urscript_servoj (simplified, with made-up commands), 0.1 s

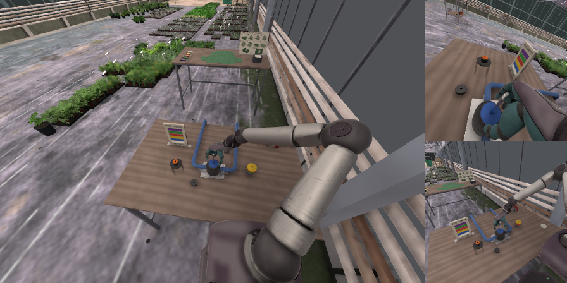R joints 34 56 58 105 -10 30 -47, 467 191 111, -25 12 -96, 42 91 0, 42, tips 15 8 124, 15 86 125, 7 43 74, -10 40 66, -22 40 59. Torso joints 745. Base. Camera 21 160 778, 66 5 -75, 8 -100 0
servoj([0.5996, 0.9757, 1.0058, 1.8321, -0.1720, 0.5151, -0.8278])
rq_move(144)
set_thumb([0.015, 0.008, 0.124])
set_index([0.015, 0.086, 0.125])
set_middle([0.007, 0.043, 0.074])
set_ring([-0.010, 0.040, 0.066])
set_little([-0.022, 0.040, 0.059])
set_torso([0.745])
set_base([0.000, 0.000, 0.0000])

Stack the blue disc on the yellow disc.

servoj([0.5799, 1.0219, 0.9702, 1.8346, -0.1948, 0.4681, -0.8447])
set_index([0.015, 0.085, 0.125])
set_base([0.000, 0.000, 0.0005])
